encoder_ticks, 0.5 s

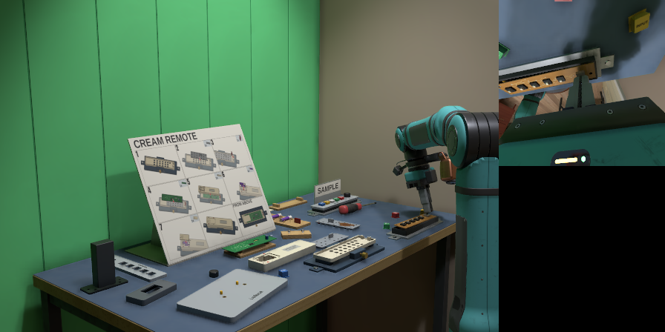R joints 55 1 101 -12 91 133, 342 -477 48, -29 7 -95, -12 -99 -4, 3. Camera -244 1280 514, 57 -80 -18, -82 -58 -1
2672,2057,3197,1916,3088,3559,3

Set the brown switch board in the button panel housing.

2657,2062,3202,1878,3095,3581,0
